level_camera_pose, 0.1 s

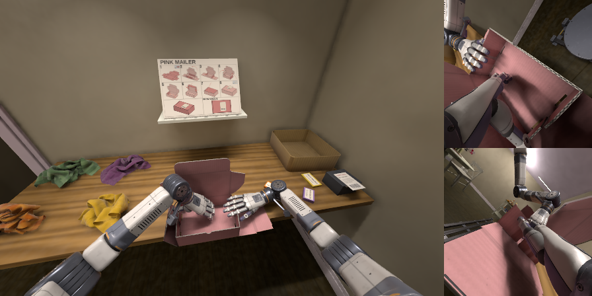R 82 645 406, -59 80 -7, -73 -57 -37, 30, tips 55 104 75, 27 144 96, 4 154 102, -18 145 97, -41 123 84. L -130 611 388, -35 91 23, -93 -36 -1, 96, tips 14 37 105, 21 -130 106, 4 -131 108, -13 -131 104, -31 -125 83. Base. Camera 1461, 0 55 84, 100 0 0
R521661351441580493427443463030t500500500i500500500m500500500r500500500l500500500 L467653347465591523407464499096t500500500i500500500m500500500r500500500l500500500 B500500500

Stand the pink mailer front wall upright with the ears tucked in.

R520662352441581494427443462030t500501500i500497503r500499500l501500501 L467653347462590522408461499096t502499501i504505504m500501500
